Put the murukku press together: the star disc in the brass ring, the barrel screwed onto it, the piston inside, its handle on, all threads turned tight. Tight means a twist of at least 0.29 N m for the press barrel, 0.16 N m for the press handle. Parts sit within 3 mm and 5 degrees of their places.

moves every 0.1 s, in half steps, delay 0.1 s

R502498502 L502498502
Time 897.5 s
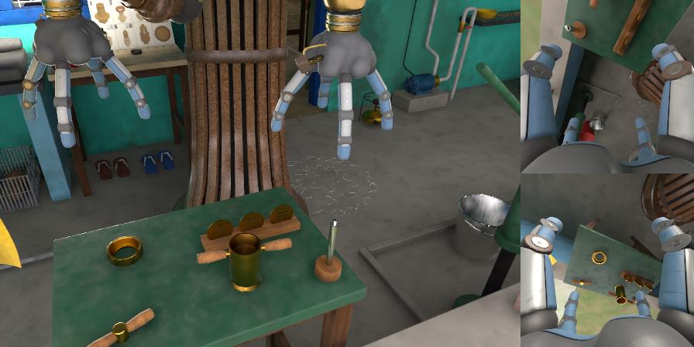C533 R416583434500600500600500505195t500390679i609500679m500609679r391500679e449547527 L536588435500600500400500495195t500610679i610500679m500390679r390500679e480525523

R502504502 L502504502
R502516502e501514494 L502516502e503516495
R502532502e501532494 L502532502e503534495
R502544502e499542496 L500544502e503542495
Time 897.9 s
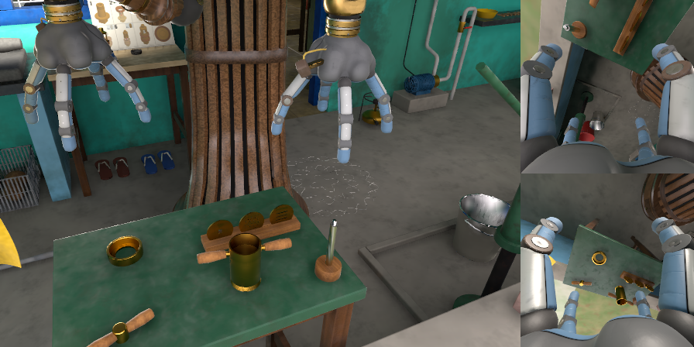C533 R416586434500600500600500505195t500390679i609500679m500609679r391500679e449549527 L536591435500600500400500495195t500610679i610500679m500390679r390500679e480526523

R502550502e498542500 L500552502e505542497
R502544502e500538498 L502546502e505540497
R502536502e501536494 L502536502e503538495
R502534502e501536494 L500534502e501538494
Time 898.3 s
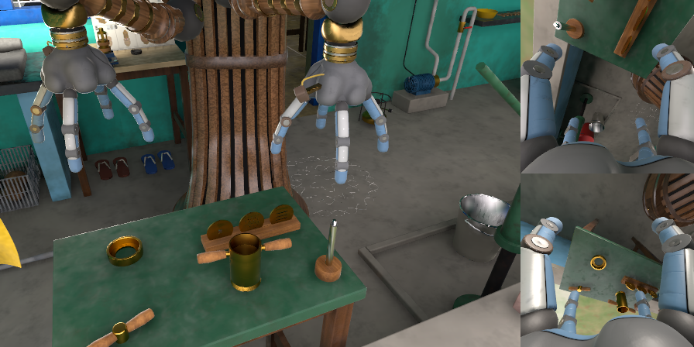C533 R416596434500600500600500505195t500390679i609500679m500609679r391500679e449558528 L536601435500600500400500495195t500610679i610500679m500390679r390500679e480536523

R502536502e501538494 L500538502e503538495
R502530502e502536492 L502532502e501536494
R500516502e504524491 L502516502e500524492
hold
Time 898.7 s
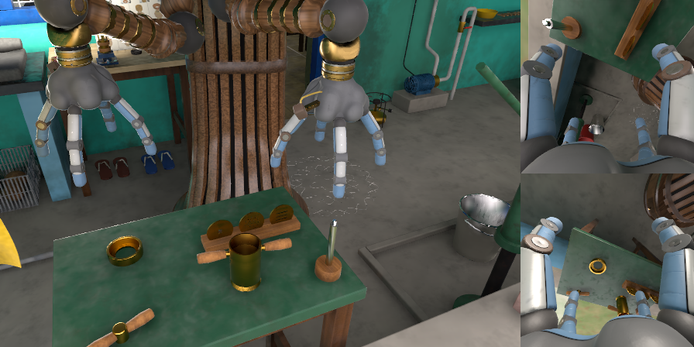C533 R416604434500600500600500505195t500390679i609500679m500609679r391500679e449567527 L536609435500600500400500495195t500610679i610500679m500390679r390500679e480545523

R502498502
hold
hold
hold
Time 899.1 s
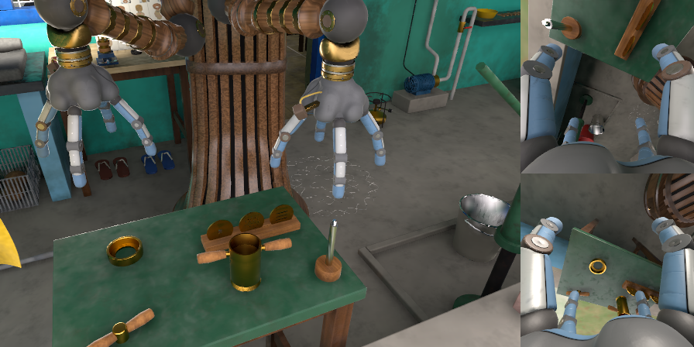C533 R416604434500600500600500505195t500390679i609500679m500609679r391500679e449568527 L536609435500600500400500495195t500610679i610500679m500390679r390500679e480546523

B503500500
B510500500
B519499500
B527499500
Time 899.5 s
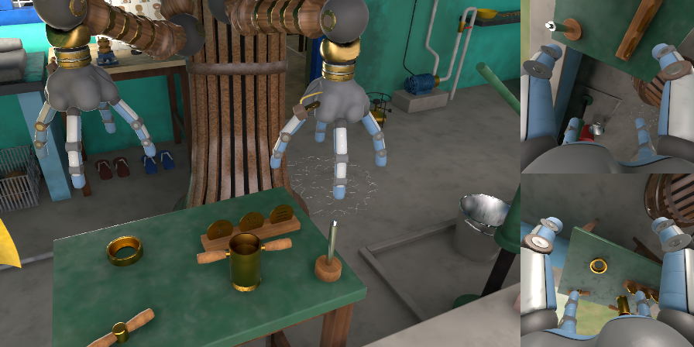C533 R416603432500600500600500505195t500390679i609500679m500609679r391500679e449568525 L536608433500600500400500495195t500610679i610500679m500390679r390500679e480546521

B534499500
B539499500
B540498500
B538498500
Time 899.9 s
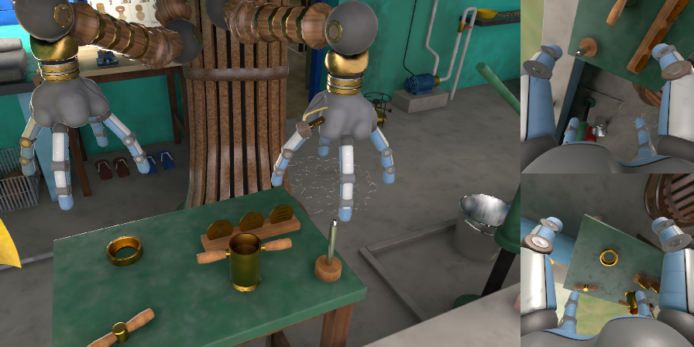C533 R416604415500600500600500505195t500390679i609500679m500609679r391500679e449568510 L536609416500600500400500495195t500610679i610500679m500390679r390500679e480546507

B534499500
B529499500
B521499500
B512500500
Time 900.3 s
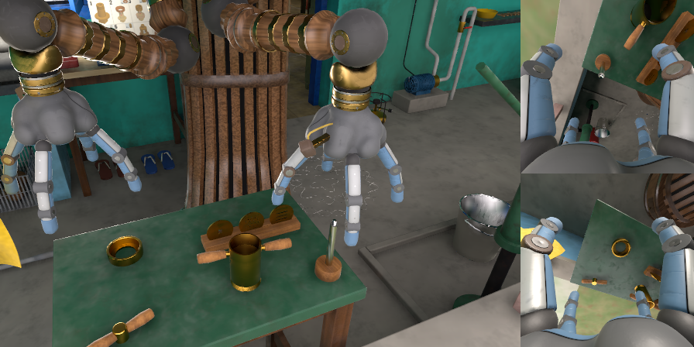C533 R416604401500600500600500505195t500390679i609500679m500609679r391500679e450568495 L536609402500600500400500495195t500610679i610500679m500390679r390500679e480546492

hold
hold
hold
hold
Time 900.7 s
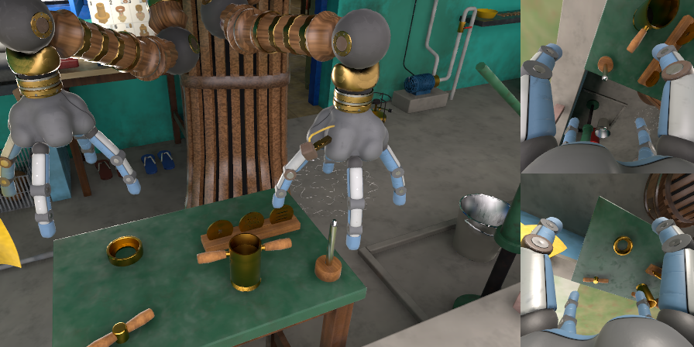C533 R416603400500600500600500505195t500390679i609500679m500609679r391500679e450568493 L536608401500600500400500495195t500610679i610500679m500390679r390500679e480546489

hold
hold
hold
hold
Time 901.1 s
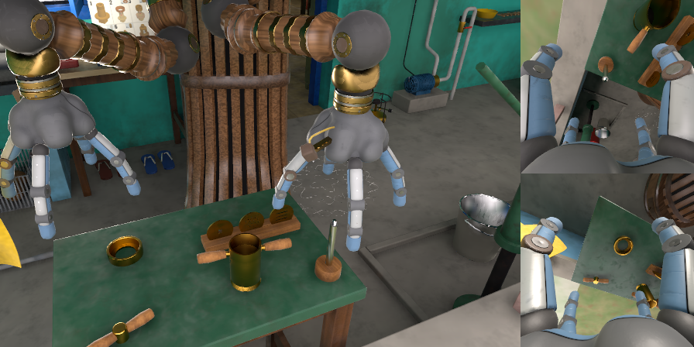C533 R416604399500600500600500505195t500390679i609500679m500609679r391500679e450568492 L536609400500600500400500495195t500610679i610500679m500390679r390500679e480546488

hold
hold
hold
Le489478485
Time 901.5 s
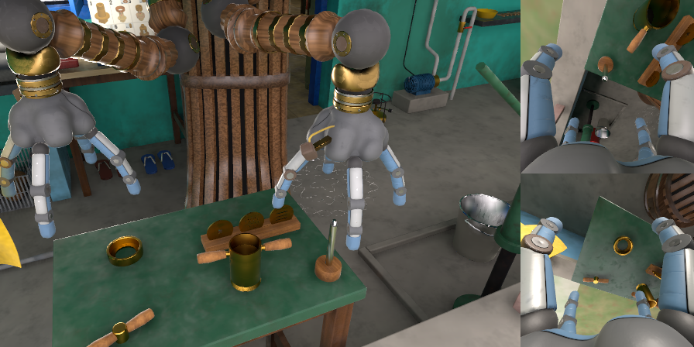C533 R416604400500600500600500505195t500390679i609500679m500609679r391500679e450568492 L536609400500600500400500495195t500610679i610500679m500390679r390500679e480546488

Le478462479
Le478460479
Le480462479
Le481460477
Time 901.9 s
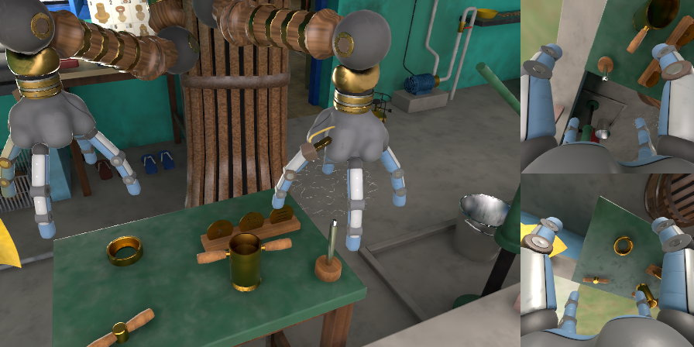C533 R416604400500600500600500505195t500390679i609500679m500609679r391500679e450568492 L536609400500600500400500495195t500610679i610500679m500390679r390500679e476540486

Le482458478
R521504507500504500500t500506500i494500500m500494500r506500500 L515496516e488474489
R552514516500510500500t500512500i489500500m500489500r511500500 L534496540498500498500e491492502
R576522525500514500500t500511500i489500500m500489500r511500500 L552498561497500497500e491504512
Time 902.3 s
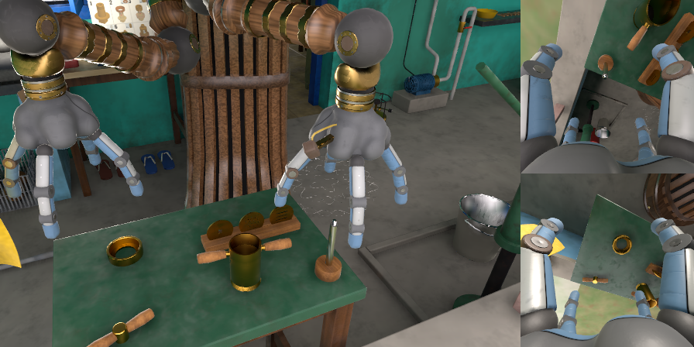C533 R419605400500600500600500503192t500394679i606500679m500606679r394500679e450569493 L538609403500600500400500495195t500610679i610500679m500390679r390500679e472532483

R590526528500516500500t500509500i489500500m500489500r511500500 L561496573494500499500e496514516
R596528530500518500500t500506500i489500500m500489500r511500500 L564496578497500497500
R596530530500518500500t500505500i489500500m500489500r511500500 L565496576497500497500
R596530528500518500500t500505500i489500500m500489500r511500500e524504538 L563496576497500497500
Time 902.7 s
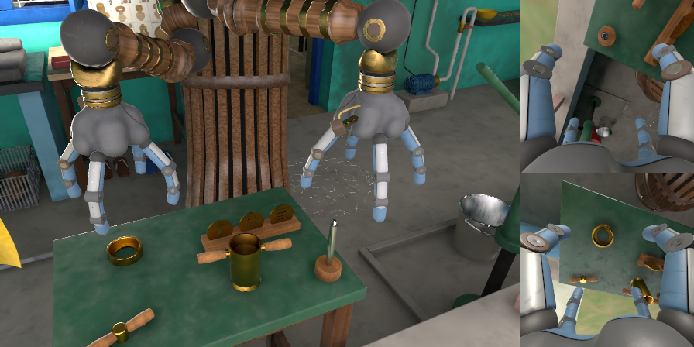C533 R439611406500600500599500490164t500407679i591500679m500591679r409500679e455572503 L552608418502600496400502495195t500610679i610500679m500390679r390500679e470536487

R596530528500518500500t500507500i489500500m500489500r511500500e527500535 L565496576497500497500
R596530528500518498500t500508500i489500500m500489500r511500500e526500532 L565498576e516518504
R596530530500518498500t500508500i489500500m500489500r511500500e524500530 L565498576498498498500e508492483
R588530526500516500500t500508500i489500500m500489500r511500500e523498526 L565496576497498497500e510494482
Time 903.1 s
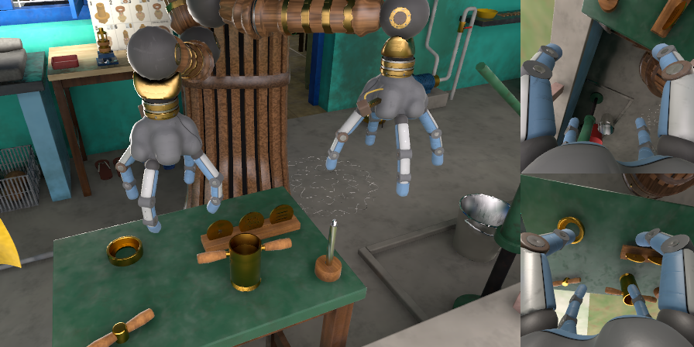C533 R461618412500600500597500475142t500415679i578500679m500577679r422500679e460573513 L566607435503600493400503495195t500610679i610500679m500390679r390500679e472541491

R581530524500514500500t500509500i489500500m500489500r511500500e522496521 L563494576497500497500e520506486
R563530520500512498500t500509500i488500500m500488500r512500500e517496516 L563496576497500497500e521494472
R546532516500510498500t500509500i488500500m500488500r512500500 L560496573497500497500e525496471
R525526508500508498500t500510500i488500500m500488500r512500500 L551496565498500498500
